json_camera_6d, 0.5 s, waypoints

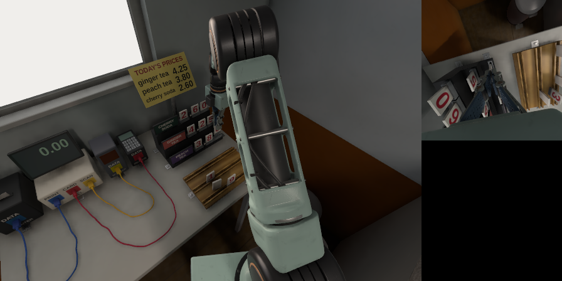R 30 -68 839, 0 67 75, 61 59 -53, 4. Base. Head -5 48. Camera 665, 0 -67 -74
{"arm": {"position": [0.030, -0.068, 0.839], "rotation": [0.794, -0.454, 0.405, 0.609, 0.591, -0.529], "gripper": 0.004}, "base": [0.000, 0.000, 0.000], "head": [-0.090, 0.839]}

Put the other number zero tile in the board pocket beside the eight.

{"arm": {"position": [0.030, -0.066, 0.840], "rotation": [0.787, -0.467, 0.403, 0.617, 0.590, -0.520], "gripper": 0.000}, "base": [0.000, 0.000, 0.000], "head": [-0.083, 0.833]}
